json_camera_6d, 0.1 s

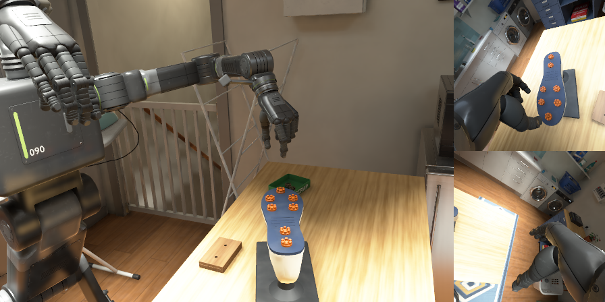R -222 -60 541, 6 93 35, 78 17 -60, 96, tips 15 -12 123, 21 106 124, 4 106 125, -13 107 122, -28 104 102. L 121 -7 976, 7 93 35, -44 -29 85, 36, tips 15 -11 125, 15 -81 126, 6 -44 74, -10 -40 66, -22 -39 59. Base. Camera 1480, -6 -93 -35
{"right": {"position": [-0.222, -0.060, 0.541], "rotation": [0.622, -0.312, 0.719, 0.781, 0.173, -0.600], "gripper": 0.096, "thumb": [0.015, -0.012, 0.123], "index": [0.021, 0.106, 0.124], "middle": [0.004, 0.106, 0.125], "ring": [-0.013, 0.107, 0.122], "little": [-0.028, 0.104, 0.102]}, "left": {"position": [0.121, -0.007, 0.976], "rotation": [-0.894, 0.213, -0.395, -0.444, -0.291, 0.848], "gripper": 0.036, "thumb": [0.015, -0.011, 0.125], "index": [0.015, -0.081, 0.126], "middle": [0.006, -0.044, 0.074], "ring": [-0.010, -0.040, 0.066], "little": [-0.022, -0.039, 0.059]}, "base": [0.000, 0.000, 0.000]}

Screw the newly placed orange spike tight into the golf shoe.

{"done": true}
